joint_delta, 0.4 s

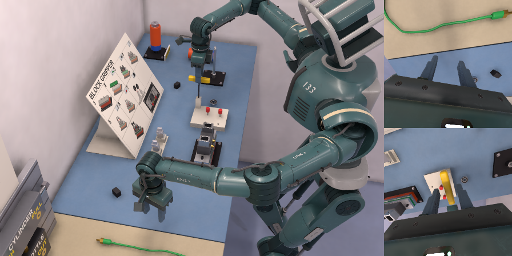R joints 108 60 -104 108 -80 90 61, 432 -280 176, 0 0 -100, -23 -97 0, 38. L joints 95 38 -106 64 99 -80 81, 581 299 90, -1 0 -100, 83 -56 -1, 46. Torso joints 408. Base. Camera 498 1096 1161, -2 -74 -67, -100 2 2

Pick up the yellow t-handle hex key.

R473501462506468446497485 L501500500500500499500500 T499 B500500500
